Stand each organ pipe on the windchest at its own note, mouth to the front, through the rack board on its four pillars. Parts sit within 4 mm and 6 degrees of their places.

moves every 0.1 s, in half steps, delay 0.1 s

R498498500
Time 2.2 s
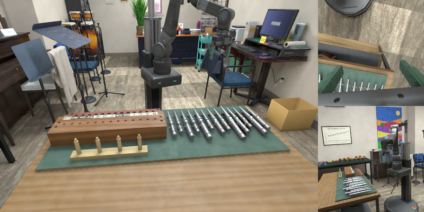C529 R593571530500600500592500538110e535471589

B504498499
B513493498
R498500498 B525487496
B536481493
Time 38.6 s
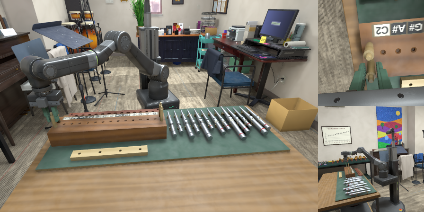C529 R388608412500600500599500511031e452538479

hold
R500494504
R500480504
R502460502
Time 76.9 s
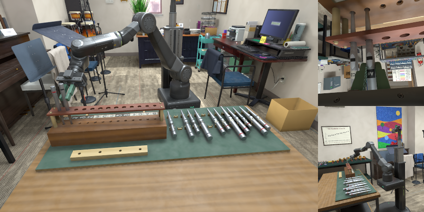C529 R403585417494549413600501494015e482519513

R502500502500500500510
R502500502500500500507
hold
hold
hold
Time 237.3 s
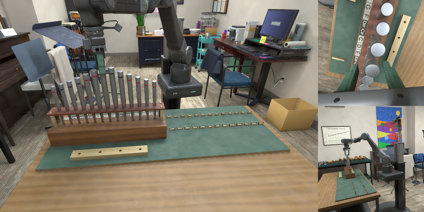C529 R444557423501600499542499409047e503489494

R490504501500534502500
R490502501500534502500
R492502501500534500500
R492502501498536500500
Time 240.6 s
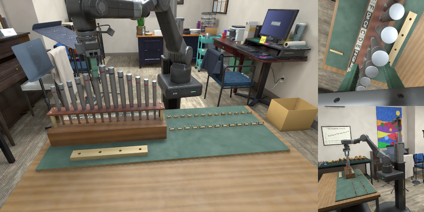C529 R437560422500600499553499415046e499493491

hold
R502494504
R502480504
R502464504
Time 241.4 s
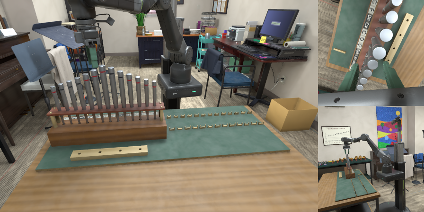C529 R438550424500600499552499415046e500491493

R557496568
R577500565
R595502553
R604504540
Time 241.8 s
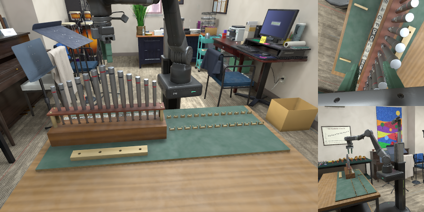C529 R451550437500600499552499415046e509479506

R607504533
R607504531
R607504531
R609504531
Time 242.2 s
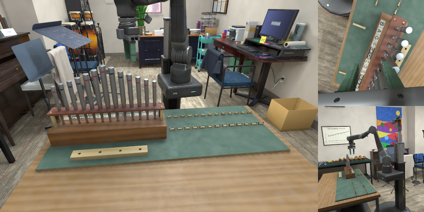C529 R474551444500600499552499415046e522471518

R609504533
R609504533
R607504531
R607504531
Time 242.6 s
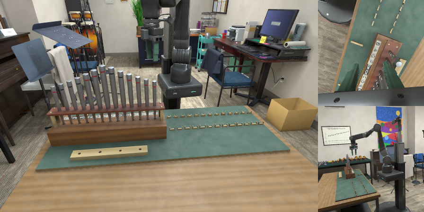C529 R496552450500600499552499415046e532466530

R607504531502500498500
R607504531
R607506531
R607506531
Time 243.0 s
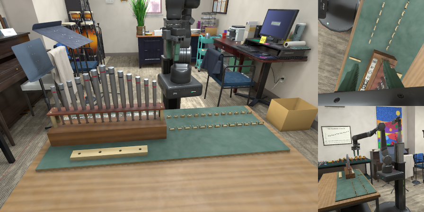C529 R519553457500600500552500415046e538464541

R602504530
R594504527
R573504521
R550502512
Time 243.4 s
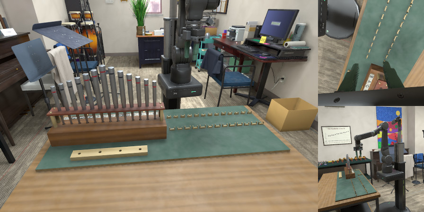C529 R540555463500600500552500415046e540463549

R525500505
hold
hold
hold
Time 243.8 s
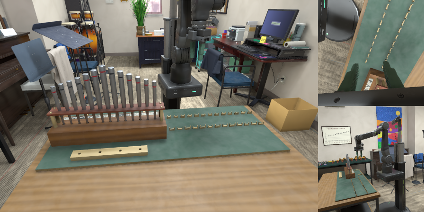C529 R545555464500600500552500415046e540463550

hold
hold
R498500498
hold
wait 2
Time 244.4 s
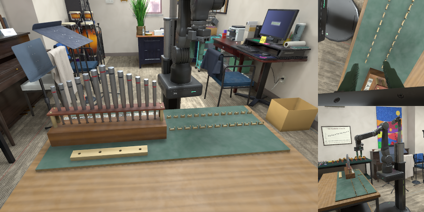C529 R544555464501600500552499415046e540463550

hold
hold
hold
hold
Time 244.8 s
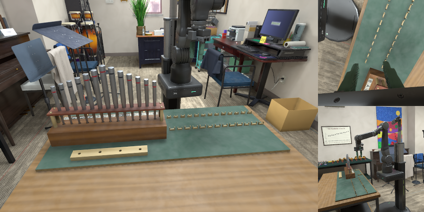C529 R544555464501600500552499415046e540463550

hold
hold
hold
hold
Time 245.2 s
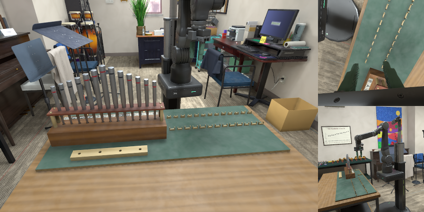C529 R544555464501600500552499415046e540463550

done
